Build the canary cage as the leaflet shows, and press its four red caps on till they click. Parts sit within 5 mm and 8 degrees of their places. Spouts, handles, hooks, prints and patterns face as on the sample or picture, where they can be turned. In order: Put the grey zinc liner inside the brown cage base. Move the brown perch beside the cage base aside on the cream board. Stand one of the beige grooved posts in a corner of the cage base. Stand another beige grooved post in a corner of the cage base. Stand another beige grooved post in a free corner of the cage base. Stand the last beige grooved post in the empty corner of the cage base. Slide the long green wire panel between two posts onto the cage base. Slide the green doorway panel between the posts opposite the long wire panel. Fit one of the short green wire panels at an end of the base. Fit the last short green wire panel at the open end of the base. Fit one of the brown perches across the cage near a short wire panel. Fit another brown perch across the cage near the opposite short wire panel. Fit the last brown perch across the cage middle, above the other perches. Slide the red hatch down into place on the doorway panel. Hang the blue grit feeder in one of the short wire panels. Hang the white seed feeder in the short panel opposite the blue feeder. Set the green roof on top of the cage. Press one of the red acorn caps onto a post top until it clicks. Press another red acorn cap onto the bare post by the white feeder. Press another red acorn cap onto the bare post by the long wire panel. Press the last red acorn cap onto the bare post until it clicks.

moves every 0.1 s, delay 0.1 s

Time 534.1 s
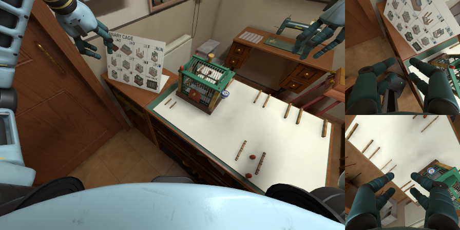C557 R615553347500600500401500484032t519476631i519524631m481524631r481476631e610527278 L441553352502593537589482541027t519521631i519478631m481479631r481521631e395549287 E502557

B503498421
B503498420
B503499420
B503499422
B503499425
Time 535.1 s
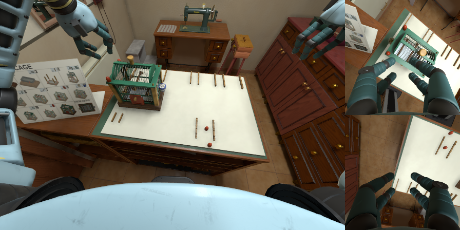C557 R615553347500600500401500484032t519476631i519524631m481524631r481476631e610527278 L440553352501593537589482542027t519521631i519478631m481479631r481521631e395549288 E502557

B501499470
B501499481
B501500491
hold
hold
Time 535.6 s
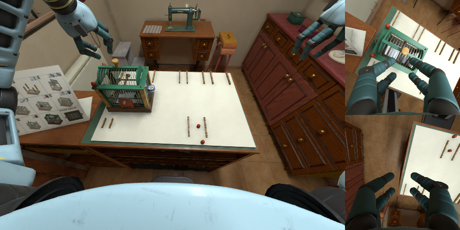C557 R615553347500600500401500484032t519476631i519524631m481524631r481476631e611527276 L440553352501593537589482542027t519521631i519478631m481479631r481521631e396549290 E502557

hold
hold
hold
hold
hold
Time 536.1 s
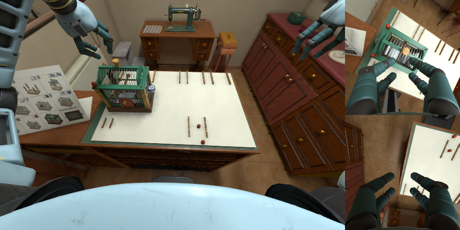C557 R615553347500600500401500484032t519476631i519524631m481524631r481476631e611527276 L441553352501593537589482541027t519521631i519478631m481479631r481521631e396549290 E502557

hold
Re498499502 L505498499500507502500t500503500i500497500m500496500r500503500e501495501
L511497498500515505500e502488501
L519500498500525507500i500498500m500497500e501484500
L524504498500532509500e501481499
L528509498501537511500e502488501
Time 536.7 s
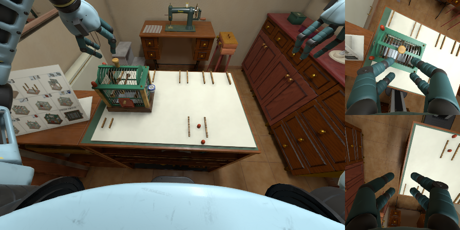C557 R615553347500600500401500484032t519476631i519524631m481524631r481476631e611526276 L444553352503593536596487526032t519524631i519476631m481476631r481524631e397546290 E502557

L530512497501539511500e505495504
L531515496502541511500e508500507
L531516496502542511500
L531517495502542512500
L532517494502542512500
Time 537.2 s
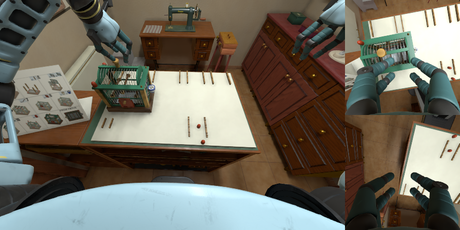C557 R615553347500600500401500484032t519476631i519524631m481524631r481476631e611526276 L457558351507593535596503472032t519524631i519476631m481476631r481524631e398544291 E502557

L532518494502542511500
L532519493503542511500
L531520493503542511500
L531520492504542511500
L531520492504542510500
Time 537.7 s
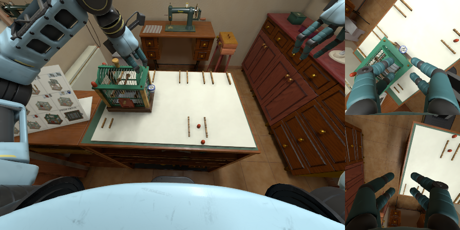C557 R615553347500600500401500484032t519476631i519524631m481524631r481476631e611526276 L470566349512594533563519425032t519524631i519476631m481476631r481524631e403546295 E502557

L531520491504542510500e512506508
L531520491504542510500e513503508
L531521490505542510500
L531522489505542510500
L531522489505542509500
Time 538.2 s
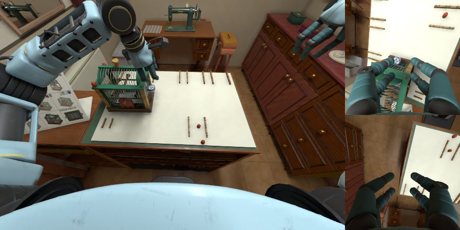C557 R615553347500600500401500484032t519476631i519524631m481524631r481476631e611526275 L482574346516594530509529405032t519524631i519476631m481476631r481524631e408548298 E502557

L530522488506542509500
L530521488506542509500
L529522487507542509500
L529522487507542509500
L529523487507542508500
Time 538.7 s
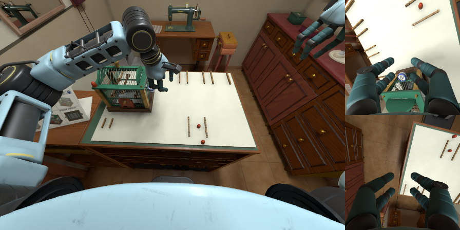C557 R615553347500600500401500484032t519476631i519524631m481524631r481476631e611526275 L495583342520594527452534419032t519524631i519476631m481476631r481524631e413551301 E502557

L529522487507542508500
L529523486507542508500
L528523485507542508500
L528523485508542507500
L527524484508542507500
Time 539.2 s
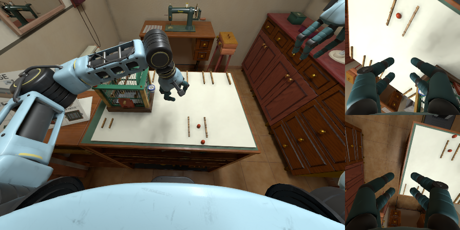C557 R615553347500600500401500484032t519476631i519524631m481524631r481476631e611526275 L507592336524594523413531462032t519524631i519476631m481476631r481524631e420555304 E502557

L527524484508542507500
L527524484509542507500
L527524484509542506500
L527525483509542506500
L526525483509542505500
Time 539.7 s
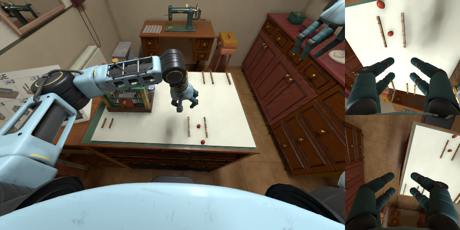C557 R615553347500600500401500484032t519476631i519524631m481524631r481476631e611526275 L518602331527594519405523520032t519524631i519476631m481476631r481524631e427558306 E502557

L526525483510542505500
L526526482510542505500e520505502
L526527482510542504500e522504502
L525528483510541504500
L524528484510539504500
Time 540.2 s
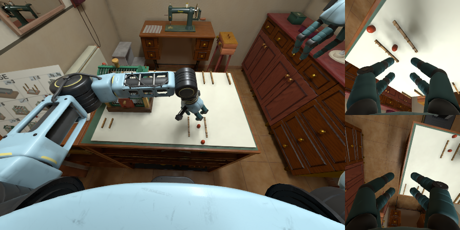C557 R615553347500600500401500484032t519476631i519524631m481524631r481476631e611526276 L529613324530594515431511571032t519524631i519476631m481476631r481524631e435561306 E502557

L520525486508533503500
L515522489506525502500
L510516492504517501500
L506511495503511500500
L504506497502506500500
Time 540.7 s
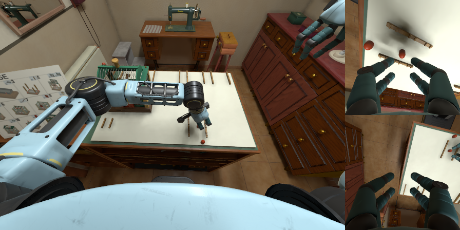C557 R615553347500600500401500484032t519476631i519524631m481524631r481476631e610526276 L536622320532594512463501593032t519524631i519476631m481476631r481524631e442564306 E502557

hold
hold
hold
L499500499
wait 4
L498499499
hold
hold
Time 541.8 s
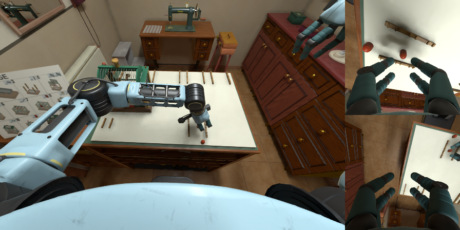C557 R615553347500600500401500484032t519476631i519524631m481524631r481476631e610526276 L537623319532594512466500594032t519524631i519476631m481476631r481524631e443564306 E502557

hold
hold
L501508500500501500500
L504516502
L506521503
L506521503t500495500i500506500m500506500r500495500
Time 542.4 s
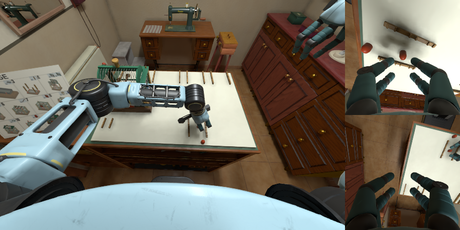C557 R615553347500600500401500484032t519476631i519524631m481524631r481476631e611526276 L537625320532594511467500594032t519524631i519476631m481476631r481524631e444565306 E502557

L505516502
L502510500t500495500r500495500
L501505499t500495500i500506500m500506500r500495500
Lt500495500i500506500m500506500r500495500
Lt500495500i500506500m500506500r500495500
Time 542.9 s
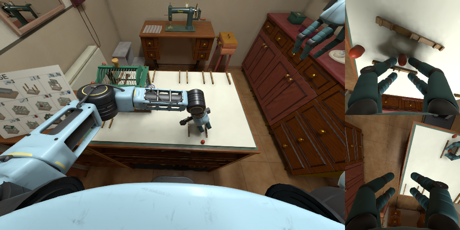C557 R615553347500600500401500484032t519476631i519524631m481524631r481476631e610526276 L539631321532594511467500594021t519518631i519482631m481482631r481519631e446568305 E502557

Lt500495500i500506500m500506500r500495500
Lt500500499i500501500m500506500r500495500
Li500500499m500506500r500495500
Lm500506500r500495500
Lm500506500r500495500
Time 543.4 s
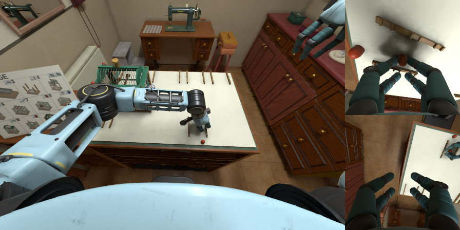C557 R615553347500600500401500484032t519476631i519524631m481524631r481476631e610526276 L540632321532594511467500594016t519516631i519484632m481490631r481512631e447568305 E502557

Lt500501501r500495500
Lr500495500
Lt500498499i500506498m500505497r500495498
Lt500492497i500512496m500512494r500489495
Lt500489496i500517494m500517491r500485492
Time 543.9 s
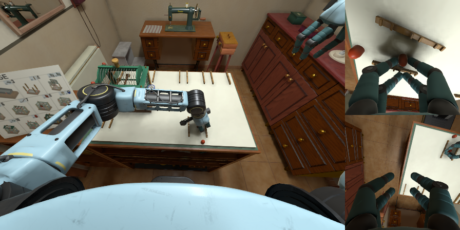C557 R615553347500600500401500484032t519476631i519524631m481524631r481476631e610526276 L540632321532594511467500594016t519517631i519485631m481494632r481508632e447568305 E502557

L499498499
L499494499
L498489499m500515492
L498481499
L499477499
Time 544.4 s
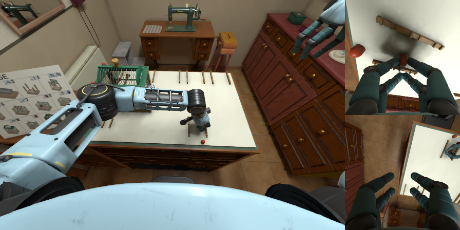C557 R615553347500600500401500484032t519476631i519524631m481524631r481476631e610526276 L540630321532594511467500594012t519515630i519487631m481496631r481507631e446568305 E502557

L499480499
hold
hold
hold
hold
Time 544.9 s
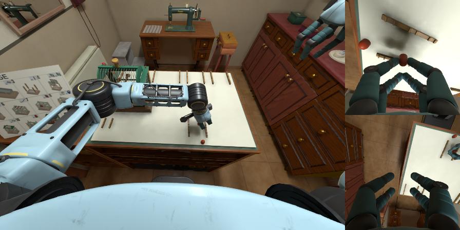C557 R615553347500600500401500484032t519476631i519524631m481524631r481476631e610526276 L539624321532594511467500594012t519515630i519487631m481496631r481507631e446565306 E502557

hold
L492488505
L484477513501499500500
L471465525501498500500
L460460534500497500500
L452457541500496500500e462478500
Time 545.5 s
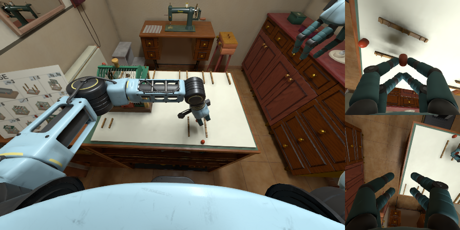C557 R615553347500600500401500484032t519476631i519524631m481524631r481476631e610526276 L535619324532594512466500594012t519515630i519487631m481496631r481507631e442563307 E502557

L447458545500496500500e462479498
L445459547500496500500e466479497
L444460548500497500500
L443461549500497500500
L443463550500496500500
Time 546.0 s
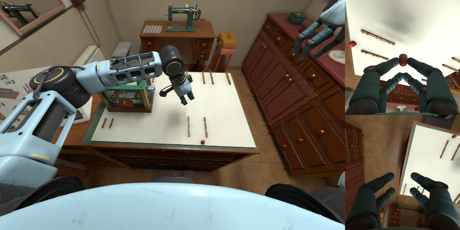C557 R615553347500600500401500484032t519476631i519524631m481524631r481476631e611526275 L516603342532594513461500592012t519515630i519487631m481496631r481507631e427555306 E502557

L442464550500496500500
L442465550500496500500
L441467550500496500500
L441469551501496500500
L443473549501496500500
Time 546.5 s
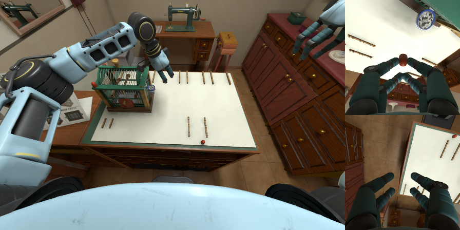C557 R615553347500600500401500484032t519476631i519524631m481524631r481476631e611527275 L494589363531594514457501590012t519515630i519487631m481496631r481507631e420550304 E502557

L446478546501496501500
L456486537
L467495527
L478500517501498500500
L486502511
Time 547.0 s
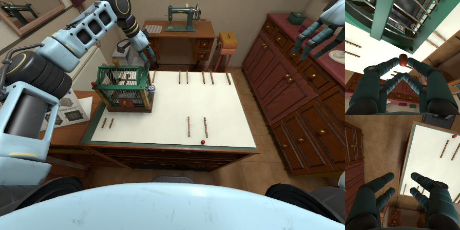C557 R615553347500600500401500484032t519476631i519524631m481524631r481476631e611526275 L474581380531594516453501588012t519515630i519487631m481496631r481507631e423546305 E502557

hold
L496501502
hold
L498500499t500492497i500515493
hold
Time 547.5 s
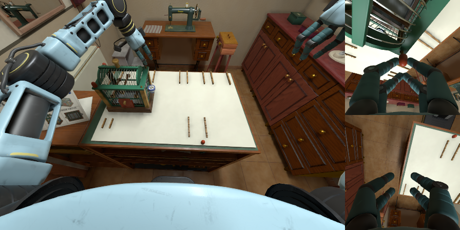C557 R615553347500600500401500484032t519476631i519524631m481524631r481476631e611526275 L471582383531594517452500588012t519515630i519487631m481496631r481507631e424546305 E502557

hold
hold
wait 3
L501502496
L502505495499500500500e501498500
L502505495e501498500
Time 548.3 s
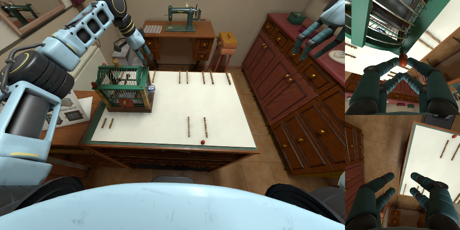C557 R615553347500600500401500484032t519476631i519524631m481524631r481476631e611526275 L471582383531594517452500588012t519516630i519487631m481496631r481507631e424546305 E502557

Le502499500
hold
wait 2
L499500498
L499501497500500499500
L499502497
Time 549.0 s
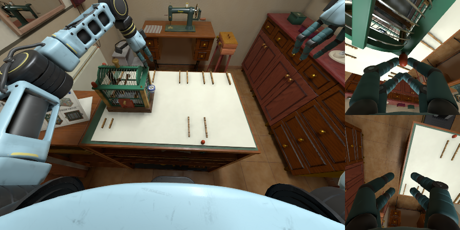C557 R615553347500600500401500484032t519476631i519524631m481524631r481476631e611526275 L472583382531594516452501588012t519516630i519487631m481496631r481507631e423546305 E502557

L499501497
L499501498
L499503498
L499505498
L499506498
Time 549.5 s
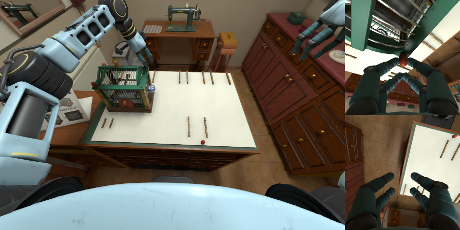C557 R615553347500600500401500484032t519476631i519524631m481524631r481476631e611526275 L472584382531594516452501588012t519516630i519487631m481496631r481507631e422546304 E502557

L499505498
hold
hold
hold
hold
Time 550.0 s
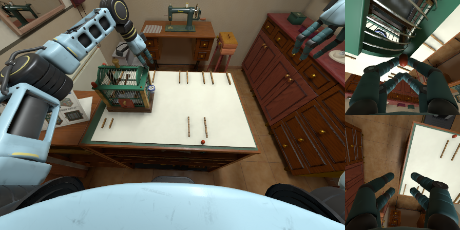C557 R615553347500600500401500484032t519476631i519524631m481524631r481476631e611526275 L472586382531594516452501588012t519516631i519488630m481496631r481507631e422547304 E502557

hold
L499502498t500483493i500526485m500526483r500475484
L499504498t500473486i500538472m500538469r500463470
L499506499t500469482i500543465m500542461r500459463
L499508499i500542465r500459463
Lm500541461
hold
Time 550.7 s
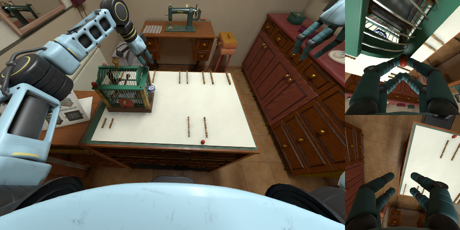C557 R615553347500600500401500484032t519476631i519524631m481524631r481476631e611527276 L472586382531594516452501588010t518515630i519488630m481497631r481506630e422548305 E502557

hold
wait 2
L498505499
L498503499t500477489i500535476m500534473r500466474
L498502499t500492497i500513494m500513493r500487493
L498500498t500501500i500499500m500499500r500501500
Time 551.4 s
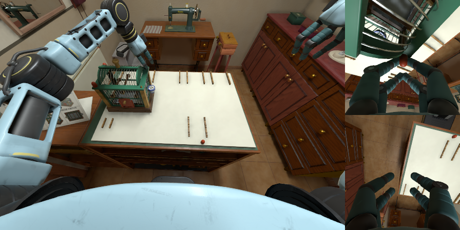C557 R615553347500600500401500484032t519476631i519524631m481524631r481476631e611527276 L471587383531594516452501588010t518515630i519488630m481497631r481506631e422548305 E502557

L496495497t500503500i500497500m500497500r500503500
L494488496t500505500i500495500m500495500r500505500
L491476494t500512501i500488501m500482500r500515500
L489467492i500490501r500515500
L490472493t500504501m500486500
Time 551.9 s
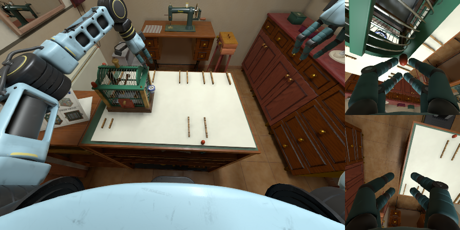C557 R615553347500600500401500484032t519476631i519524631m481524631r481476631e611526275 L470584381531594516452501588022t518521630i519483630m481490631r481512631e421547304 E502557

L494483495t500498500
Li500499500m500497500
hold
L499499499
hold
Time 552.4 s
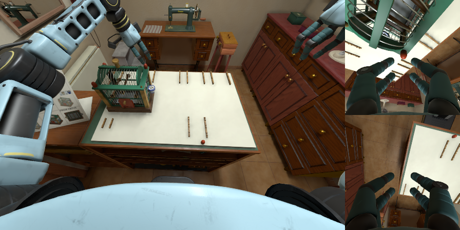C557 R615553347500600500401500484032t519476631i519524631m481524631r481476631e611526275 L468577380531594516452501588033t518525631i519476631m481476631r481524631e420544303 E502557

L501500497
L512501488500501502500
L525504478500503505500
L540513466499505508500e504502501
L550522457499507509500e505504501
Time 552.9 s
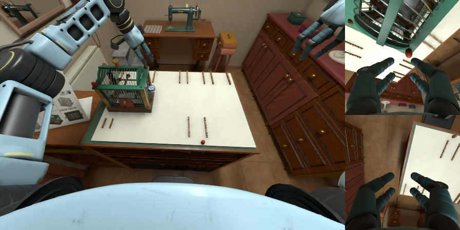C557 R615553347500600500401500484032t519476631i519524631m481524631r481476631e611526275 L473578377529595515453500588032t518524631i519476631m481476631r481524631e420544303 E502557

L555530450500508508500e508507504
L555534446500508507500e509510504
L554536444500509505500e512512505
L553536443500509504500e513513504
L552536441500509502500e515513505
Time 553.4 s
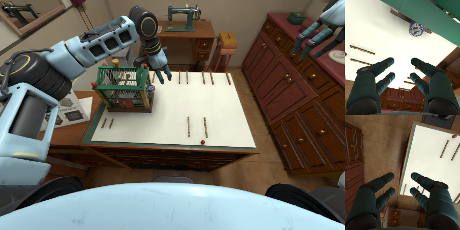C557 R615554347500600500401500484032t519476631i519524631m481524631r481476631e611527275 L494590357520597513463495593032t518524631i519476631m481476631r481524631e421547304 E502557

L551535440500510501500
L549535439500510499500
L548534438500510498500
L547533436500510496500
L545532435499510495500
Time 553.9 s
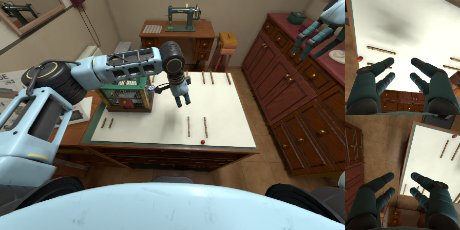C557 R615553347500600500401500484032t519476631i519524631m481524631r481476631e611526275 L514604334520597512475493597032t518524631i519476631m481476631r481524631e428552306 E502557

L544531434498510494500
L542531435498510494500
L539529438498510493500
L535527444497509493500e524519498
L527524456497507494500
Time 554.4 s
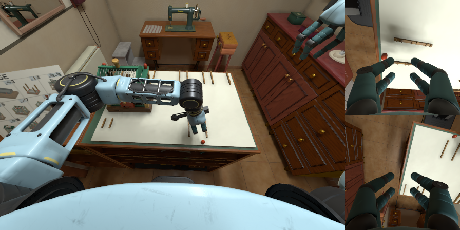C557 R615553347500600500401500484032t519476631i519524631m481524631r481476631e611526276 L532616309528596507488497599032t518524631i519476631m481476631r481524631e438560307 E502557

L519520469
L512515480499502497500
L507510487499502498500
L504506492
hold
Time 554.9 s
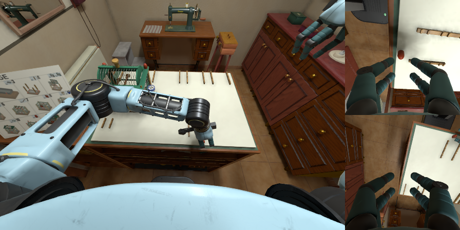C557 R615553347500600500401500484032t519476631i519524631m481524631r481476631e610526276 L539623299533594503493500600032t518524631i519476631m481476631r481524631e444566306 E502557

L500501498500500499500
hold
hold
hold
hold
hold
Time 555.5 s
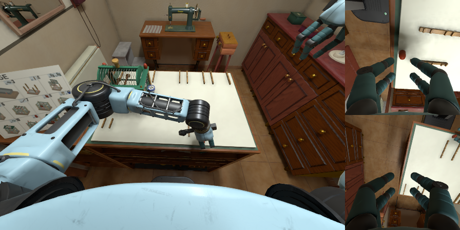C557 R615553347500600500401500484032t519476631i519524631m481524631r481476631e610526276 L539624298534594502494500600032t518524631i519476631m481476631r481524631e444566306 E502557

L499499500
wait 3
L503507499
L506515499
L508521499
L507521500t500495500i500505500m500506500r500495500
L505516500
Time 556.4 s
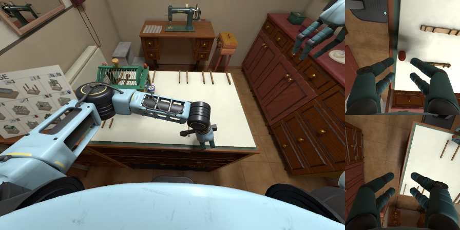C557 R615553347500600500401500484032t519476631i519524631m481524631r481476631e611526276 L541627298534594502493500600032t518524631i519476631m481476631r481524631e446568305 E502557

L503510499i500505500
Lt500495500i500505500m500506500r500495500
L500502499i500505500m500506500r500495500
Lt500495500i500505500m500506500r500495500
Lt500495500i500505500m500506500r500495500
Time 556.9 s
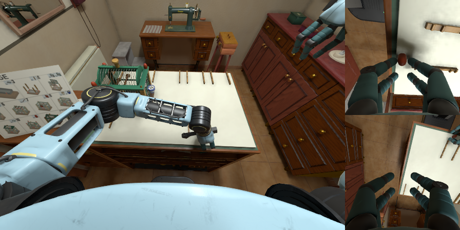C557 R615553347500600500401500484032t519476631i519524631m481524631r481476631e610526276 L542632298534594502494500600019t518517631i519482631m481484631r481518631e448570304 E502557

Lt500498500i500502500m500506500r500495500
Lt500501500i500500499m500506500r500495500
Lm500506500r500495500
Lm500505500r500495500
Lr500495500
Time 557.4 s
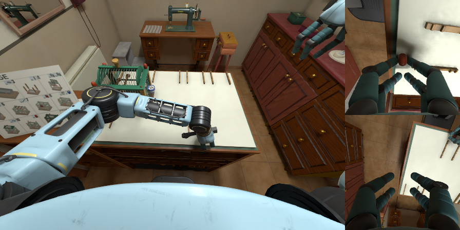C557 R615553347500600500401500484032t519476631i519524631m481524631r481476631e611526276 L543632298534594502494500600016t518516631i519484631m481492631r481511631e448570304 E502557

Li500499501r500495500
Lt500497499i500502499m500504498r500497498
Lt500493498i500508497m500510495r500492496
Lt500490497i500514495m500516492r500487493
L499498499t500492497m500514493r500488494
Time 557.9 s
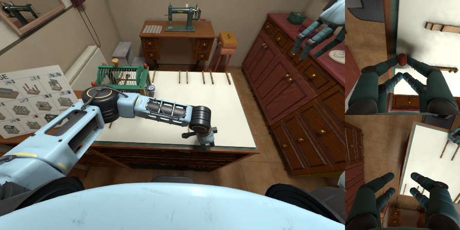C557 R615553347500600500401500484032t519476631i519524631m481524631r481476631e610526276 L543632298534594502494500600015t518515631i519484630m481495631r481508631e448570304 E502557

L499494499r500488494
L499489499r500487494
L499481499t500493497m500514493
L499477499i500513495
L499481499t500492497
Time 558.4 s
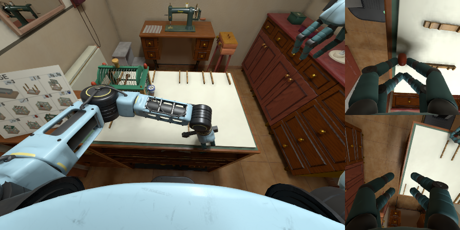C557 R615553347500600500401500484032t519476631i519524631m481524631r481476631e610526276 L543629298534594502493500600012t518514630i519485630m481496631r481507631e448569305 E502557

L499488499r500486493
Li500514495m500515492
hold
hold
hold
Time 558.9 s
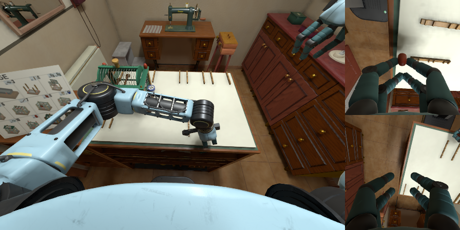C557 R615553347500600500401500484032t519476631i519524631m481524631r481476631e610526276 L542624298534594502493500600012t518513630i519485631m481496631r481507631e448567305 E502557

L494486503501502502500
L487472509501503504500
L474460520502506508500
L462455529502508511500
L452455536502511513500
